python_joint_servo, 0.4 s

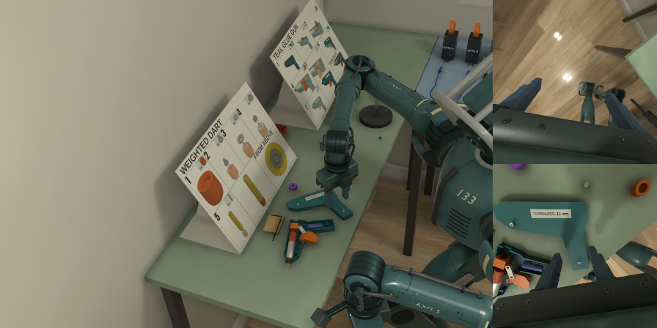R joints 109 60 -105 129 -81 86 -47, 346 -219 864, 0 -1 -100, -91 -42 0, 46. L joints 144 54 -126 90 119 -100 29, 439 346 1044, 0 0 -100, 0 -100 0, 110. Torso joints 263. Base. Camera 637 961 2068, -3 -76 -65, -99 13 -10
right.servo_j([1.910, 1.041, -1.825, 2.253, -1.417, 1.502, -0.819])
right.gripper.move(0.046)
left.servo_j([2.508, 0.949, -2.199, 1.571, 2.070, -1.752, 0.500])
left.gripper.move(0.110)
torso.move(0.263)
base.move(0.000, 0.000, 0.000)

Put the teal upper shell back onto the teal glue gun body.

right.servo_j([1.905, 1.044, -1.829, 2.253, -1.417, 1.505, -0.824])
left.servo_j([2.508, 0.949, -2.200, 1.571, 2.069, -1.752, 0.500])
